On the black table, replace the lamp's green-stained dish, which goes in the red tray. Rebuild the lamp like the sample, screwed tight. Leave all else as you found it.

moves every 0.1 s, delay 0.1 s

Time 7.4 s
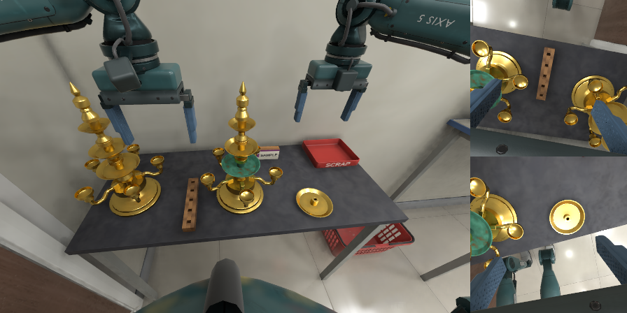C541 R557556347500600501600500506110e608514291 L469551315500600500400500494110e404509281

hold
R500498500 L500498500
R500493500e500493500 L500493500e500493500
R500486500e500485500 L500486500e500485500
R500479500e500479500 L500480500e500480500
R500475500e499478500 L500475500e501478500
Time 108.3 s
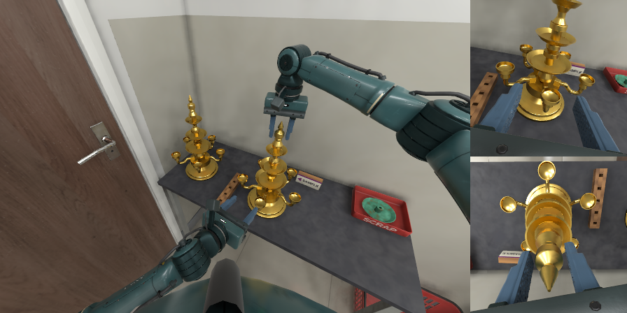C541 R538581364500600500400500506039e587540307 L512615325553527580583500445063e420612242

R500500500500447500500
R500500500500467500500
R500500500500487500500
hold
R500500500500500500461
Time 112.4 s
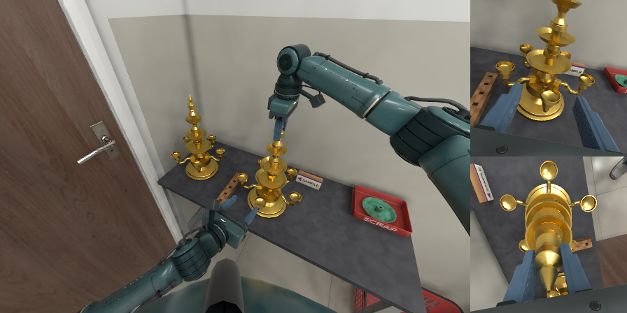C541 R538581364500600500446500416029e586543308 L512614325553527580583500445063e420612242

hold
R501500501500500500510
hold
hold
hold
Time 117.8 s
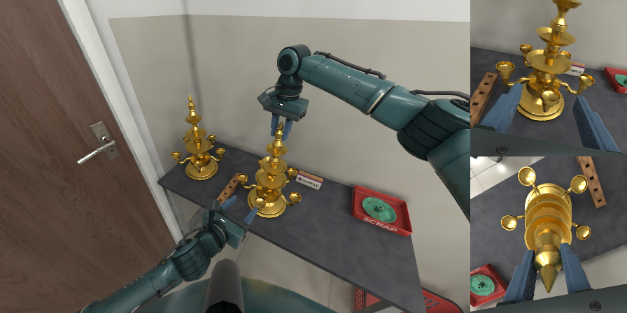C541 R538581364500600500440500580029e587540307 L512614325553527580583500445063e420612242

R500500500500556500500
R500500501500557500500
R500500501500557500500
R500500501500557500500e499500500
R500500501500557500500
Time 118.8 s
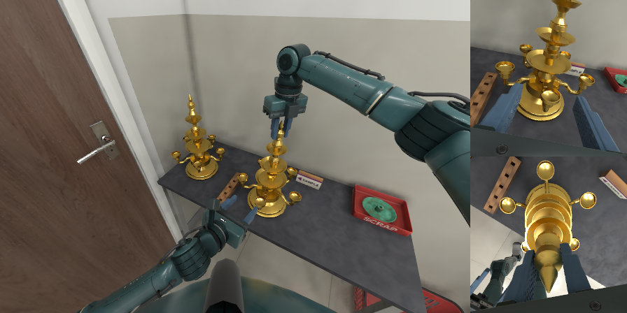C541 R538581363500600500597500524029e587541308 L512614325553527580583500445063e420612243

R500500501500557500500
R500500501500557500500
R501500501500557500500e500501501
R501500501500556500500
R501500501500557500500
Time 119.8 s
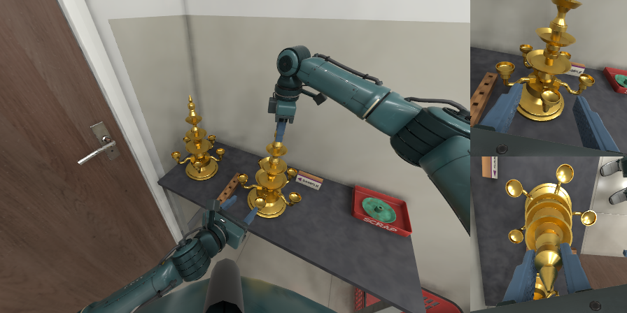C541 R538582364500600500464500407029e587544308 L512615325553527580583500445063e420612242

Re502497499
hold
hold
R501500501500500500510
hold
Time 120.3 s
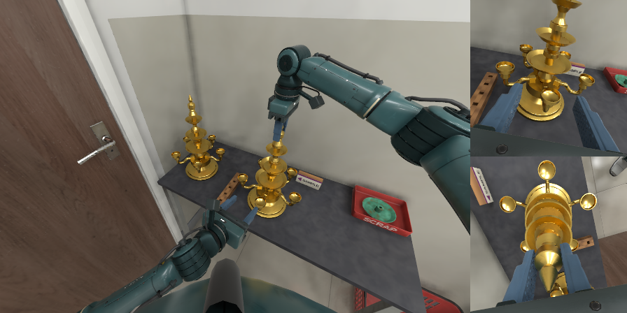C541 R538581364500600500446500416030e587543308 L512614325553527580583500445063e420612242

hold
hold
R500500499500496500500
R500500499500477500500
R500501500500457500500
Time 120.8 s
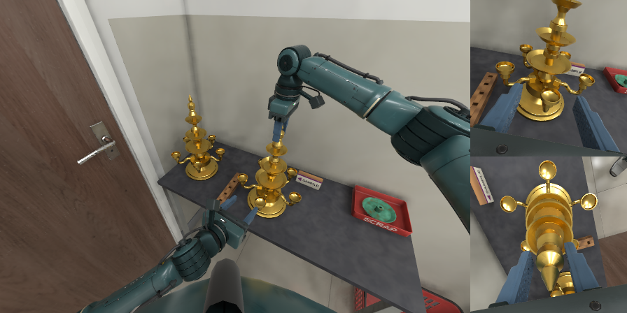C541 R538581364500600500451500413039e587543308 L512614325553527580583500445063e420612242

R500500500500447500500
R500500500500445500500
R500500500500445500500e501496500
R500500500500445500500
R500499500500445500500
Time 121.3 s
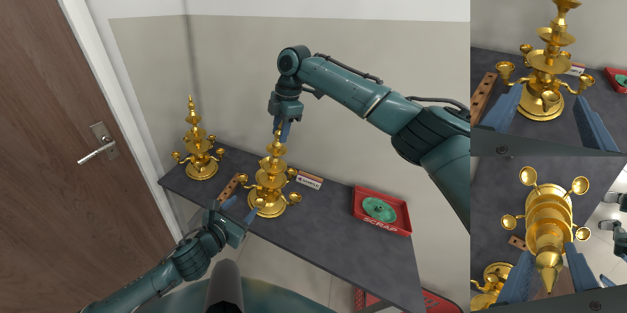C541 R538581364500600500544500410039e587542308 L512614325553527580583500445063e420612242

R500500500500444500500
R500500500500444500500e501498501
R500500500500445500500
R500500500500445500500
R500500500500445500500e500498501
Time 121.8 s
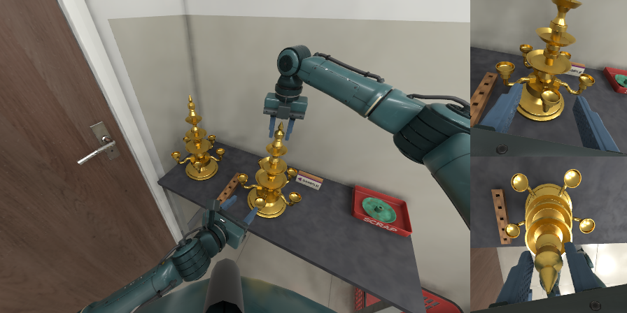C541 R538582364500600500600500491039e587542308 L512614325553527580583500445063e420612242

R500500500500445500500
R500500500500444500500
R500500500500444500500
R500500500500445500500e501496500 Le500501500
R500500500500445500500
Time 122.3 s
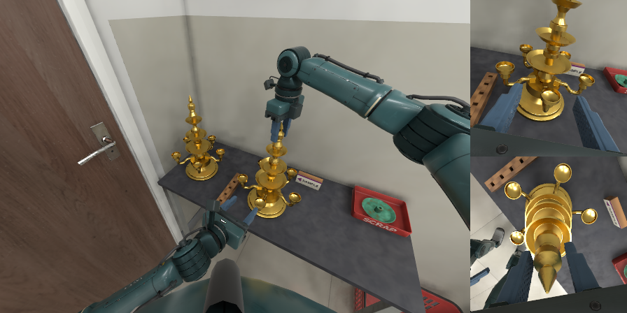C541 R538582364500600500568500574039e587542307 L512615325553527580583500445063e420612242

R500499500500445500500
R499500500500444500500
R499501500500444500500
R500500500500444500500e501496499
R501500500500445500500
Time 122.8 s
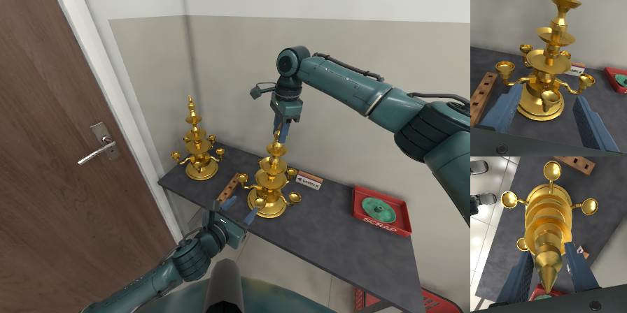C541 R538582364500600500463500593039e587540307 L512615325553527580583500445063e420612242

R501499500501445500500
R500500500500449500500
R500500500500467500500
hold
R500500500500498500500
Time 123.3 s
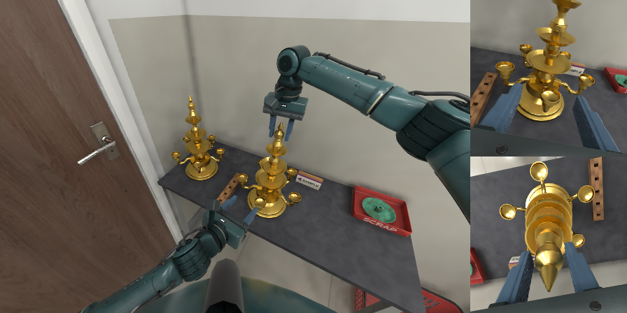C541 R538582364500600500408500538039e587540307 L512614325553527580583500445063e420612242

R500500500500500500461
hold
hold
hold
R500500500
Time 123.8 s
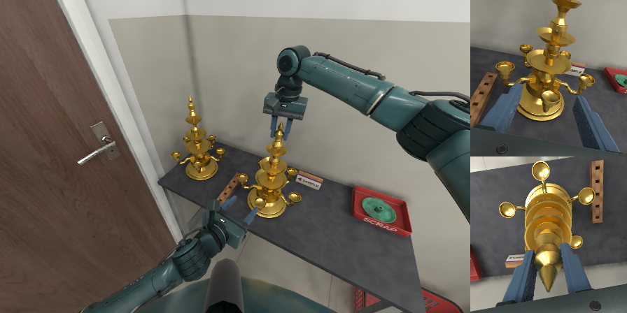C541 R538582364500600500408500538029e587540307 L512615325553527580583500445063e420612242

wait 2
R500500500500523500500
R500500500500545500500e501499499
R500500500500554500500
R500500500500555500500
R500500500500555500500
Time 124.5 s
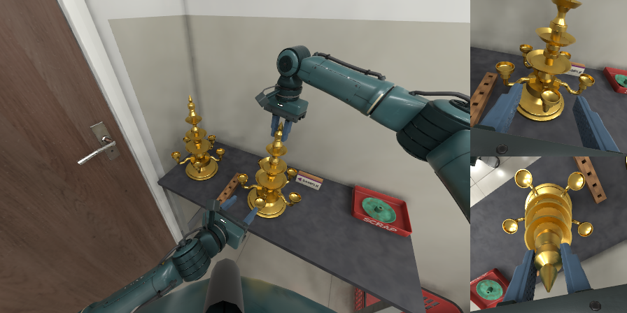C541 R538582364500600500439500579029e587540307 L512615325553527580583500445063e420612242

R500500500500555500500e500499500 Le500501500
R500500501500555500500
R500500501500555500500
R500500501500555500500
R500500501500555500500e499501500
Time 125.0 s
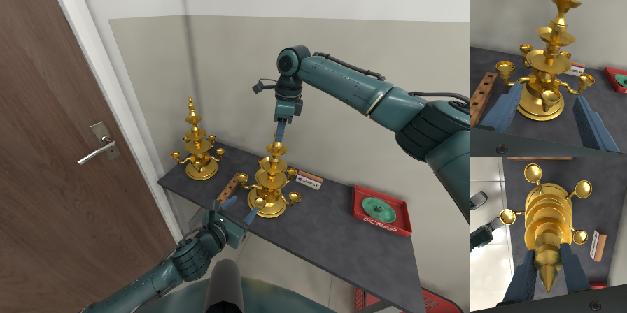C541 R538581364500600500534500594029e587541308 L512614325553527580583500445063e420612242

R500500501500556500500
R500500501500555500500
R500500501500555500500e500500500
R500500501500555500500
R500501501500556500500
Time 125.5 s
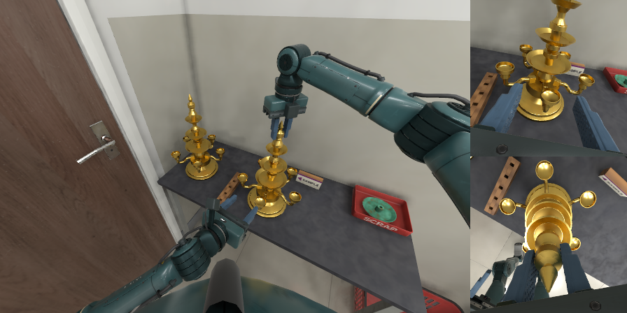C541 R538581363500600500599500512029e587541308 L512614325553527580583500445063e420612242

R500501501500556500500e500501501
R501501501500556500500
R501501501500557500500
R501501501500557500500e500500501
R501501501500554500500
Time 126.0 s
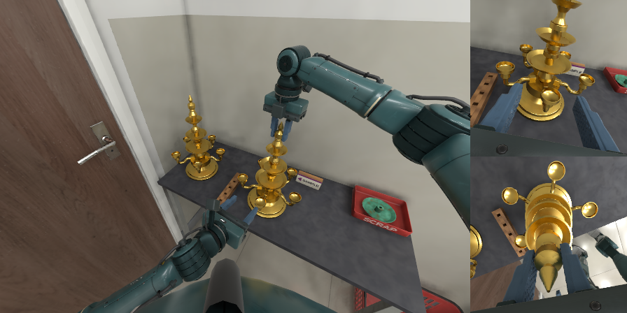C541 R538581363500600500563500422029e587542308 L512614325553527580583500445063e420612242

R500501501500535500500
hold
hold
hold
R500500500500502500532
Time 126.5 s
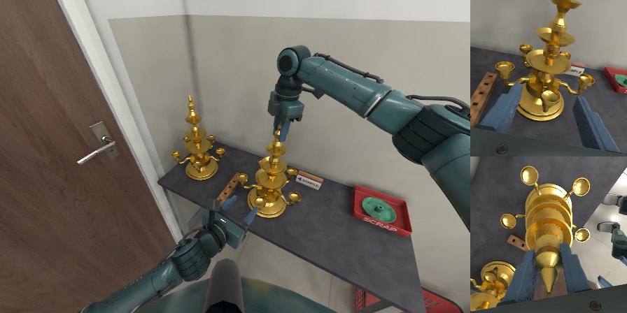C541 R538582364500600500528500404028e587542308 L512614325553527580583500445063e420612242

hold
hold
hold
hold
hold
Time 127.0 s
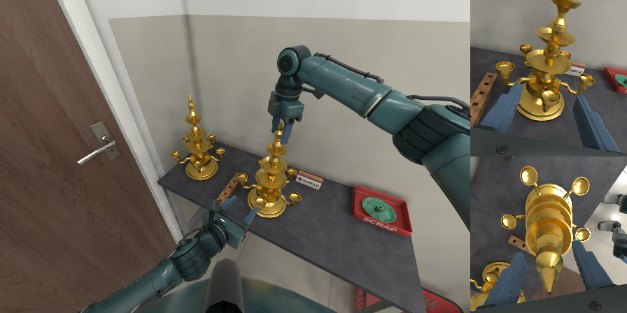C541 R538581364500600500527500404060e587542308 L512614325553527580583500445063e420612242

R499492500
R499476500
R500462500
R502455498501500500500e499472498
R506461492502500500540e510469493
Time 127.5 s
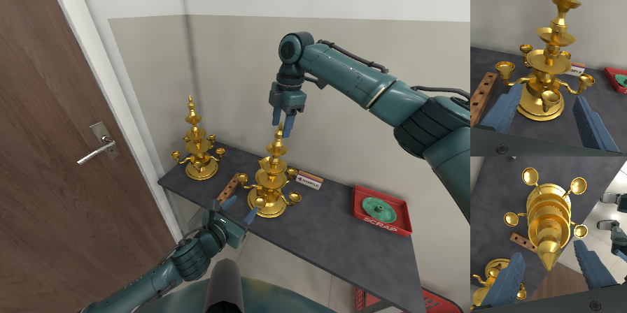C541 R538573364500600500527500404060e586538308 L512614325553527580583500445063e420612242

R513473483504500500540e526477487
R520487472506500500540e541491481
R527495463508500500536e551500474
R530499458509500500500
R532500457509500500500
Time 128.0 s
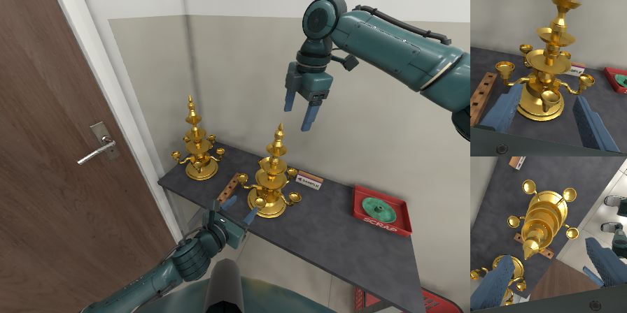C541 R548560350500599511527511404096e607530297 L512614325553527580583500445063e420612242

R529500460508500500500
R526500464507500500500
R518500474505500500500
R509500488
hold
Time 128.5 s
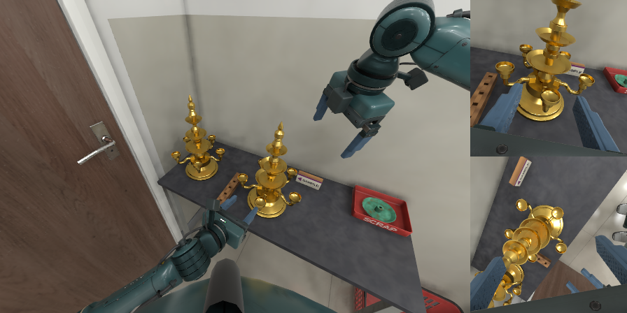C541 R561560334500597525527524407110e622533283 L512614325553527580583500445063e420612242

hold
hold
hold
hold
hold
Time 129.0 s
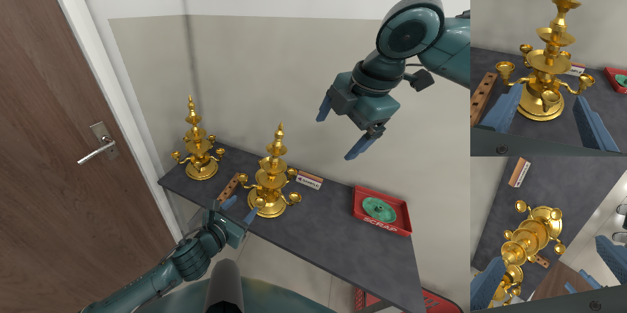C541 R562560333500597524527524407110e623533283 L512614325553527580583500445063e420612242

hold
hold
hold
hold
hold
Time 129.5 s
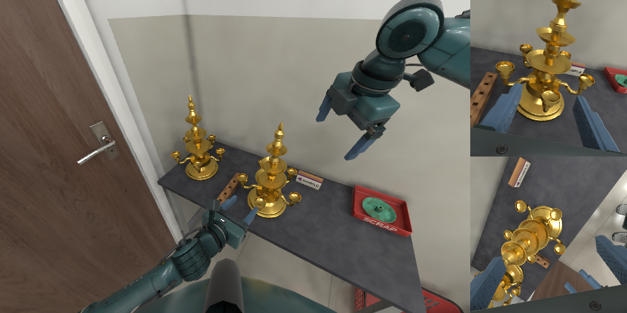C541 R562560333500597524527523407110e623533283 L512614325553527580583500445063e420612242

done
